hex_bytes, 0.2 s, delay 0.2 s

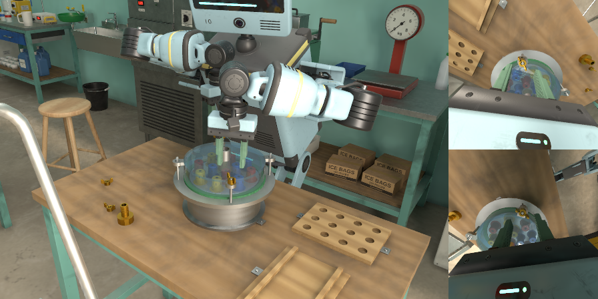R -7 450 1131, 1 100 0, 79 -1 61, 46. L 23 448 865, -1 100 1, -97 -1 23, 46. Base. Camera 1522, 1 43 90, 100 -1 0

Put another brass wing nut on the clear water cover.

80080080080080080095F80080080080080080095C80085C800
